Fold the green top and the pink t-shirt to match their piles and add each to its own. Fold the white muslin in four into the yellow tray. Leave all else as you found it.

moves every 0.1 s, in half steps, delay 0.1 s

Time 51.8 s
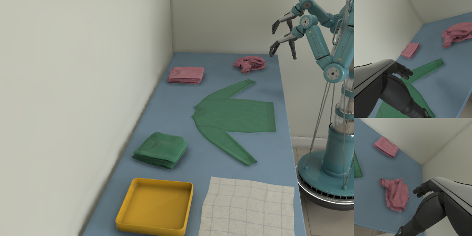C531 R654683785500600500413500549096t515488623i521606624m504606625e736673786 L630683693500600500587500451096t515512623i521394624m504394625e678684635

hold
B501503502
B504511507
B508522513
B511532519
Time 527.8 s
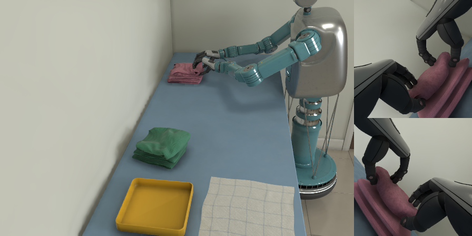C531 R525725778427568497433427482035t515522624i521572625m504572625e642712816 L521725755433568530555572459035t515478624i521428625m504428625e584694660

L500498500
Lt500496500
Lm500501500
Lt500501500
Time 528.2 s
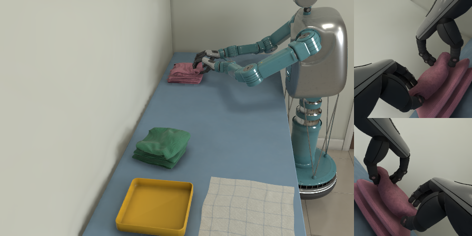C531 R525725778427568497434427482035t515522624i521572626m504572625e642712816 L521725755433568531555572459027t515473624i521430625m504431625e584694660

Li500500501
Lt500501500
L501502498t500501500
R501500498
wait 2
Lt500501501
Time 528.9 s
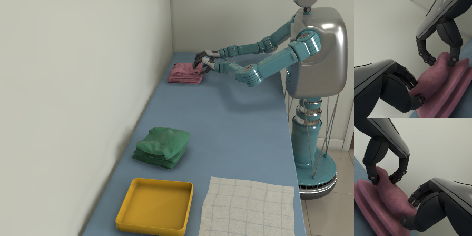C531 R525725778427568497434427482035t515522624i521572626m504572625e642712816 L521725755433568531555572459029t515474625i521430625m504431625e584694660

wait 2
R510500500500500497500 L510500498498500499500m500501501
R521500499e511496522 L521500494t500499500
R535498498500498497500e521498525 L533498491500500497500
R542498495500500497500e527502524 L542498490500500497500i500501500m500501500
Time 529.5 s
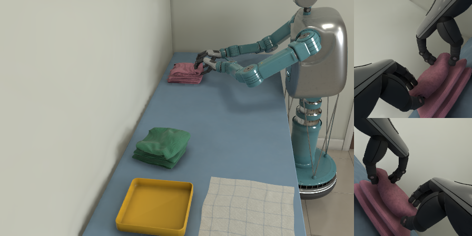C531 R529725778428569496432429482035t515522624i521572626m504572625e644712819 L525725753434569530556572458028t515474625i521430625m504432626e584695658

R546494494499500494500e527498524 L544494490499500494500t500499500m500501500
R543490491499500492500e519490528 L543490491498500490500
R531478494497500485500 L531478494497500485500t500504500i500497500m500496500
R515470497496500479500 L515470497496500479500
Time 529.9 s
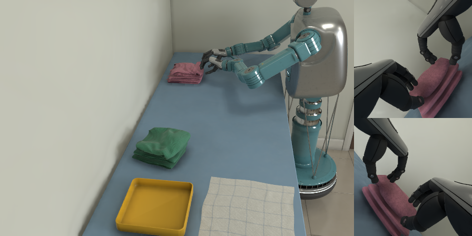C531 R538723776432574496428433483035t515522624i521572626m504572625e648709825 L533723751439574529561567457028t515474625i521431625m504432626e584693654

R503460500494500475500 L501460498496500476500e478452498
R494458501494500475500 L494456501494500475500
R492460504496500479500 L493460502496500479500
R493470502497498485500 L493470502497500485500
